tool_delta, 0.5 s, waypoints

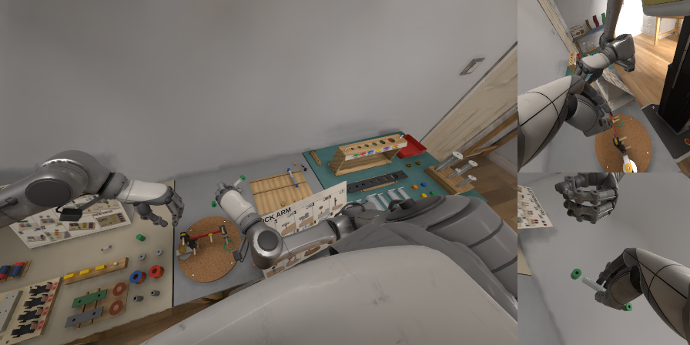R -107 506 306, -23 59 77, -62 -70 35, 10, tips 16 37 134, 26 63 136, 7 64 135, -11 46 60. L -253 469 191, 9 97 -24, -94 1 -34, 11, tips 16 -37 134, 25 -64 136, 7 -64 135, -11 -65 131. Base. Head -24 52. Camera 827, 0 79 61, 100 0 0

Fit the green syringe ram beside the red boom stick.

R607483441471485525490t498512496i499494497m499494497r500500500 L500501500500500500499t500500500m500500500r500500500 B500500500
